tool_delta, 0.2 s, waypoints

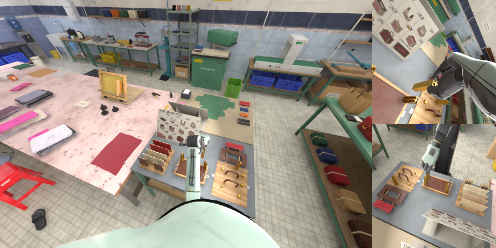R 125 762 494, 25 96 -8, 34 -1 94, 7, tips 20 37 148, 22 72 150, 8 54 76, -13 51 68. Base. Head 23 46. Camera 1009, 0 72 70, 100 0 0

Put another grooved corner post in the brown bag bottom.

R540468471501500500493t502515496i502486496m500500500r500500500 B500500500
